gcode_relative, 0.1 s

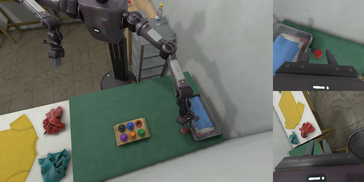R 433 -243 207, 49 -9 -87, -87 -11 -48, 28. L 588 744 97, 42 43 -80, 71 -71 0, 52. Base. Camera 875 441 996, -45 -10 -89, -27 96 3

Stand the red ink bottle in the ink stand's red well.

T2 G91 G1 X-0.1 Y0.2 Z-4.6
